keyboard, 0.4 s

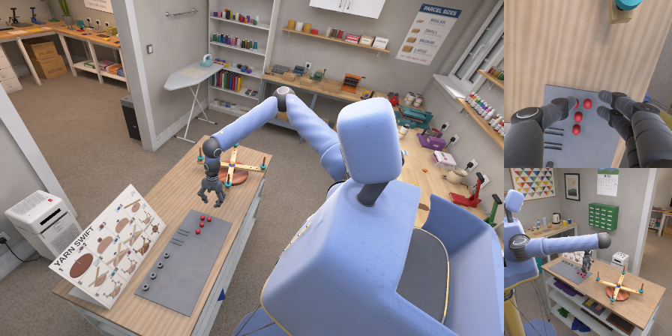R -94 976 826, 0 100 -1, 98 -1 -20, 36, tips 0 -32 177, 15 27 178, -15 27 178. Base. Camera 1093, 8 65 76, 99 -13 0

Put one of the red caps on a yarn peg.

> a19 f13 s36 e4 x9 thumb 0 7 -2 index 0 -4 -1 middle 0 -3 -1
